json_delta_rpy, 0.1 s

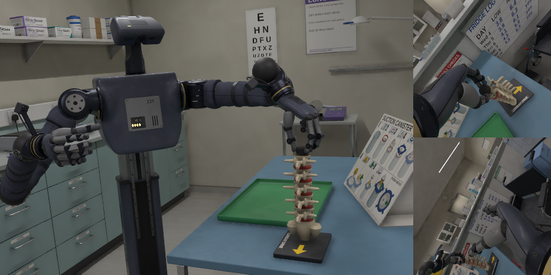R 576 -237 354, 36 92 17, 93 -35 -9, 96, tips 15 -12 123, 21 106 124, 4 106 125, -13 107 122, -28 104 102. L 672 267 265, -1 1 -100, -89 -46 0, 23, tips 16 -27 124, 24 -66 125, 6 -66 125, -10 -40 61, -21 -40 55. Camera 1570 -344 492, -92 36 -17, 38 92 -7

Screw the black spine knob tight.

{"right": {"position": {"x": 0.0, "y": 0.1, "z": 0.0}}, "left": {"position": {"x": 0.6, "y": -0.3, "z": -0.2}, "rotation": {"roll": -0.1, "pitch": 0.1, "yaw": -10.5}, "grip": 0.09, "ring": {"ring_x": 0.0, "ring_y": 0.0, "ring_z": -1.0}, "little": {"little_x": -0.5, "little_y": 0.2, "little_z": -1.6}}}
